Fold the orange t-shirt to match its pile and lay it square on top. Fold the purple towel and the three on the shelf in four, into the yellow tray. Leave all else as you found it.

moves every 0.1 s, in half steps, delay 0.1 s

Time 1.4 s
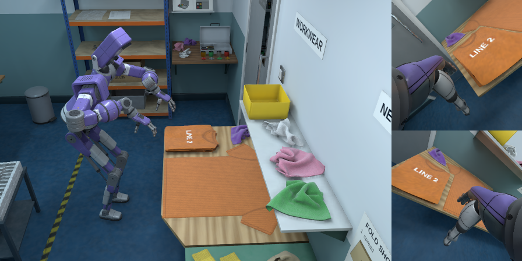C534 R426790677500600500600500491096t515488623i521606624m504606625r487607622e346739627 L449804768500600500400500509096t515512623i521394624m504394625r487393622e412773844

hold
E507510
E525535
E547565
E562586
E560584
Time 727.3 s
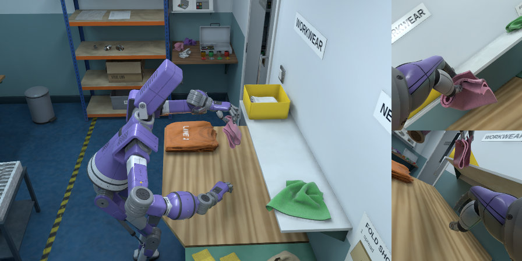C534 R536797555534582546549443566033t515523624i521571625m504571625r487572622e447744489 L547732616553585492416553513003t517461623i521443626m508444626r487422621e506749684

L506442532500498494500e497464518
L506440532500498494500e497464516
L506438532498496494500e497466512
L506438532498496494500e495464512
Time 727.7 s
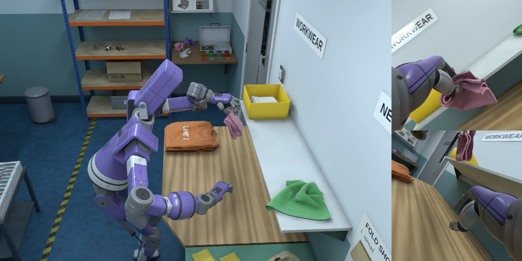C534 R536797555534582546549443566033t515523624i521571625m504571625r487572622e447744489 L548721622556583492418556512003t517461623i521443626m508443626r487422621e505743687

L508440532500498494500
L508442532500498494500
L508444532498498494500
L508446532498498494500
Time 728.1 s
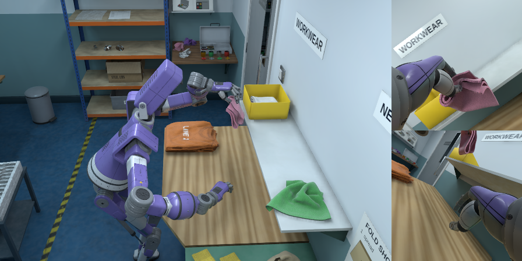C534 R536797555534582546549443566033t515523624i521571625m504571625r487572622e447744489 L550709629559581493420559510003t517461623i521443626m508443626r487422621e504736689

L510450533500498494500
L510452533500496494500
L510458533498496494500
L512462531498498494500
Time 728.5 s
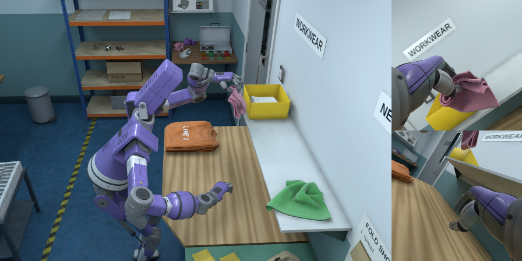C534 R536797555534582546549443566033t515523624i521571625m504571625r487572622e447744489 L552698635562578494422562508003t517461623i521443626m508443627r487422621e503730692

L514466531500498494500
L514470531500496496500
L516472531500494496500
L520476531500494496500
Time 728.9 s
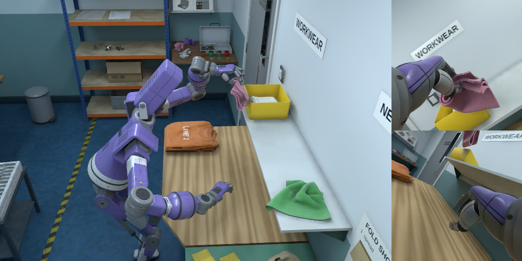C534 R536797555534582546549443566033t515523624i521571625m504571625r487572622e447744489 L555690642564576495424565507003t517461623i521443626m508443627r487422621e502728694

L525478529500494494500
L527478529498494494500
L529480529500494496500
L529482527500494496500
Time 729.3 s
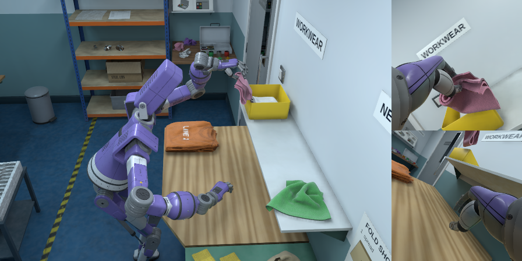C534 R536797555534582546549443566033t515523624i521571625m504571625r487572622e447744489 L560686648567574498426567503003t517461623i521443626m508443627r487422621e501726695

L529484525500494496500
L531486526500494496500
L531486524500496496500
L529488522500496496500e496496506
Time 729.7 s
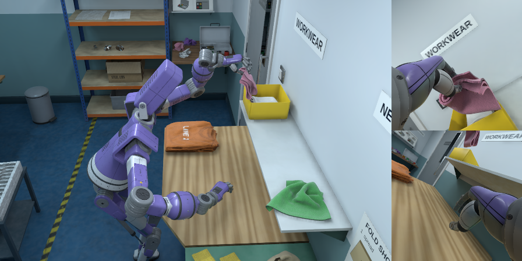C534 R536797555534582546549443566033t515523624i521571625m504571625r487572622e447744489 L566682654568573500427568500003t516461623i521443626m508443627r487422621e500724695

L527490521498496496500e496494506
L525492521500496496500
L525494519500496496500
L523492517
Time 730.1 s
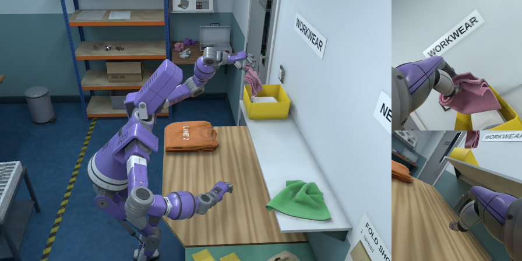C534 R536797555534582546549443566033t515523624i521571625m504571625r487572622e447744489 L572680659569572502428569498003t516461623i521443626m508443627r487422621e500723696

L521494515500498496500
L517496515500496498500
L512498509500498498500
hold
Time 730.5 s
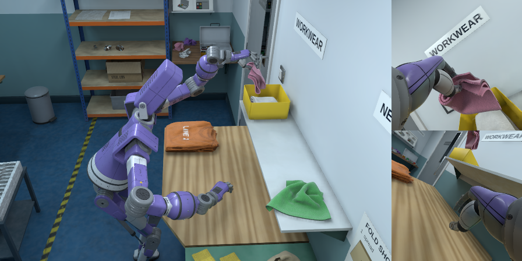C534 R536797555534582546549443566033t515523624i521571625m504571625r487572622e447744489 L577679662571571504429571497003t516461623i521443626m508443627r487422621e500723696

hold
L498500500
hold
hold
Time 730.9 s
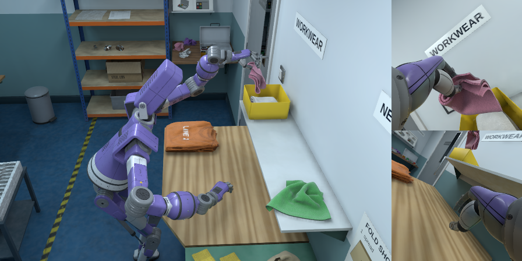C534 R536797555534582546549443566033t515523624i521571625m504571625r487572622e447744489 L577678662571570504430571497003t516461623i521443626m508443627r487422621e500723696

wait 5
L506500500
L512500501
L516500499
L518500501
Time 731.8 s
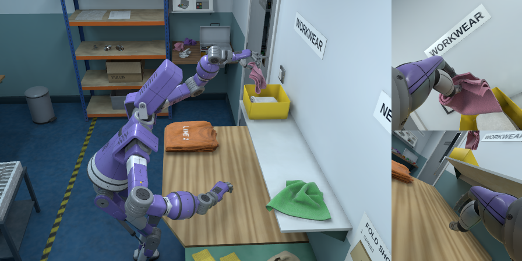C534 R536797555534582546549443566033t515523624i521571625m504571625r487572622e447744489 L578679663571570504430571497003t516461623i521443626m508443627r487422621e500723695

L518500501
L520500501
L522500501
L522502501500500498500
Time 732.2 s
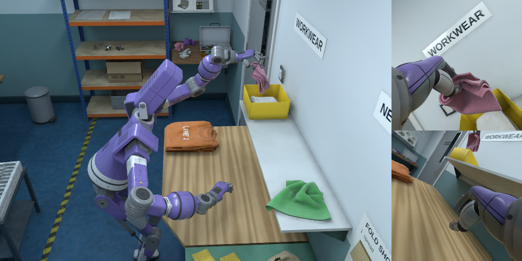C534 R536797555534582546549443566033t515523624i521571625m504571625r487572622e447744489 L582679663571571504430571497003t516461623i521443626m508443627r487422621e501722693

L522502501
L524504501
L524504501
L524504499500500498500
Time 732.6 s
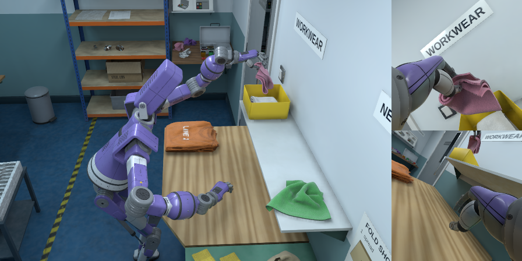C534 R536797555534582546549443566033t515523624i521571625m504571625r487572622e447744489 L587679663571570504430571497003t516461623i521443626m508443627r487422621e501722691

L526504499
L526504501
L526506503500498498500
L524506501
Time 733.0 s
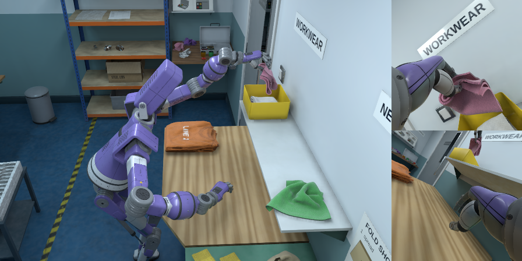C534 R536797555534582546549443566033t515523624i521571625m504571625r487572622e447744489 L593680663571570504430571497003t516461623i521443626m508443627r487422621e502722689

L526510501500500496500
L528512501
L530518502500500494500
L528522501500500494500
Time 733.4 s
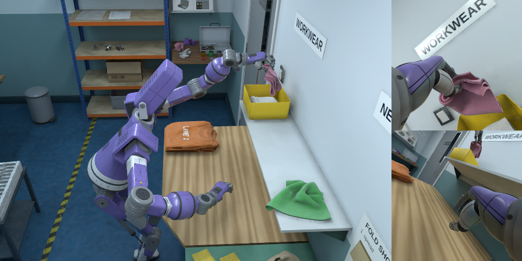C534 R536797555534582546549443566033t515523624i521571625m504571625r487572622e447744489 L598682663573569504431573497003t516461623i521443626m508443627r487422621e503722687

L528528501500500494500
L526530501500500494500
L520532501500500494500
L514534501500500494500
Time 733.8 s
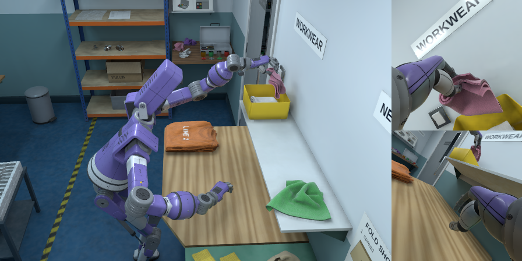C534 R536797555534582546549443566033t515523624i521571625m504571625r487572622e447744489 L603686663575566504434575497003t516461623i521442626m508443627r487422621e504726686

L506536500
L500536502e497526520
L498536502
L494538500
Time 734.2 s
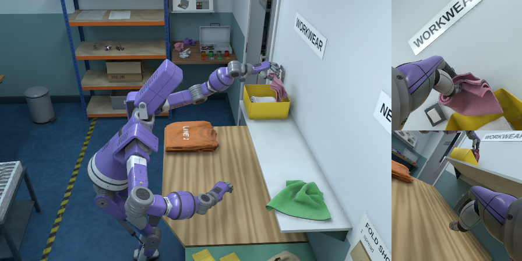C534 R536797555534582546549443566033t515523624i521571625m504571625r487572622e447744489 L606694664577564504436577497003t516461623i521442626m508443627r487422621e504732689

L488536499500500506500
L484532499499500510500
L488516499500500508500
L494508500
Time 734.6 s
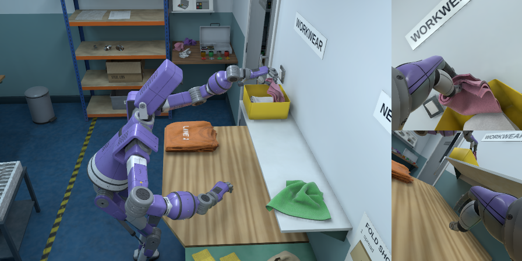C534 R536797555534582546549443566033t515523624i521571625m504571625r487572622e447744489 L604702664575567504434575497003t516461623i521442626m508443627r487422621e503737692

hold
hold
hold
L488510499500500504500
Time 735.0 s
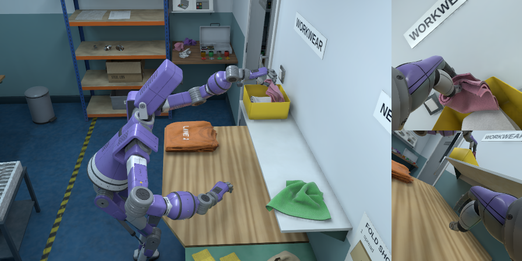C534 R536797555534582546549443566033t515523624i521571625m504571625r487572622e447744489 L603703664573568504432573497003t516461623i521442626m508443627r487422621e503737692

L478520499499500510500
L476522499499500514500
L480516499499500514500
L484512499499500514500
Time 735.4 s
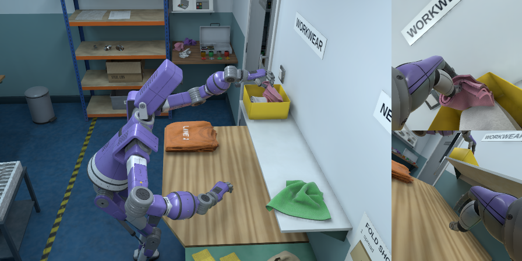C534 R536797555534582546549443566033t515523624i521571625m504571625r487572622e447744489 L599706663569572504428569496003t516461623i521443626m508443627r487422621e503738694

L486512499499500514500
L488512499499500514500
L488510499499500514500
L490508499499500514500
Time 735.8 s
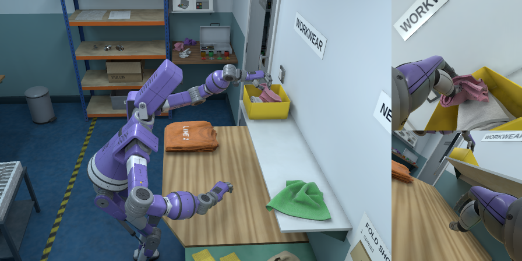C534 R536797555534582546549443566033t515523624i521571625m504571625r487572622e447744489 L596709663562579503422562496003t516461623i521443626m508443627r487422621e503737694

L490508497499500512500
L490508497499500512500
L492508500499500514500
L492506500499500514500
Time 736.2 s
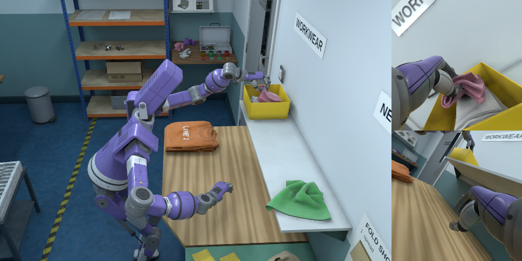C534 R536797555534582546549443566033t515523624i521571625m504571625r487572622e447744489 L593711663555584503416555496003t516462623i521443626m508443627r487422621e503736693

L492506500499500512500
L492506500499500512500
L494506500499500512500
L494504500499500512500
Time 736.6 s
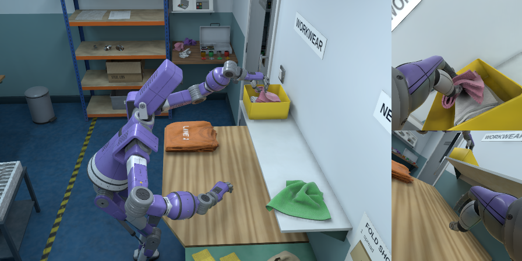C534 R536797555534582546549443566033t515523624i521571625m504571625r487572622e447744489 L592713663547588503412547496003t516462623i521443626m508443626r487422621e503734692

L494506500499500512500
L494504500499500510500
L496504500499500510500
L496504500499500510500
